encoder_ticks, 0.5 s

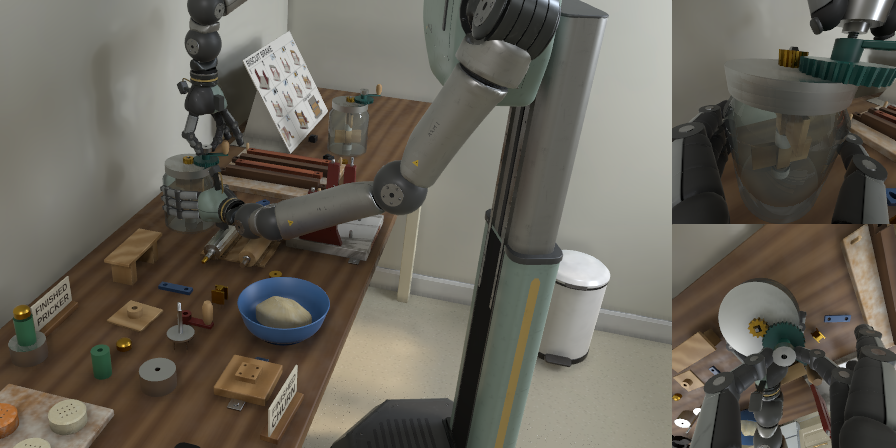R joints 95 26 -113 82 -70 7 -77, 591 -177 195, 0 -1 -100, -73 -69 1, 19, tips 0 -19 144, 23 84 143, 0 18 146, -23 82 143. L joints 20 -5 -29 49 -24 17 86, 627 -166 86, 61 -79 -9, -79 -61 1, 114, tips 0 67 146, 23 -64 147, 0 -64 147, -23 -65 147. Torso joints 927. Base. Camera 475 1311 792, -11 -88 -47, -99 10 6
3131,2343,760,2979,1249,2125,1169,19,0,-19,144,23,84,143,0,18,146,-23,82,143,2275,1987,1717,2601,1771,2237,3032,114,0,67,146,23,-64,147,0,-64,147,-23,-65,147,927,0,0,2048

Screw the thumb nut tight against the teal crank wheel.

3126,2344,767,2978,1245,2121,1206,22,0,-20,144,23,82,144,0,18,146,-23,80,145,2276,1987,1717,2601,1771,2238,3033,99,0,43,150,23,-51,150,0,-52,150,-23,-51,150,927,0,0,2048
